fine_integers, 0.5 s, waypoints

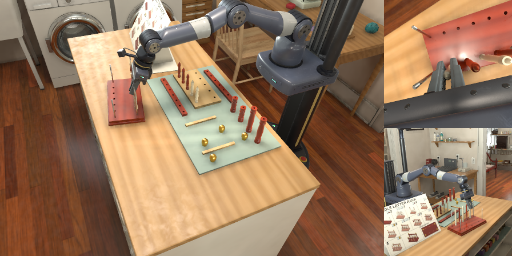R 824 2 125, 37 -7 -92, -21 -98 -1, 11. Base. Camera 1029 966 891, -32 -63 -71, -91 41 4
82410,249,12465,30307,-3205,6013,1146,0,0,0

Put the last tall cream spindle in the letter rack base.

82435,304,12190,30308,-3203,6016,49,2,0,-1
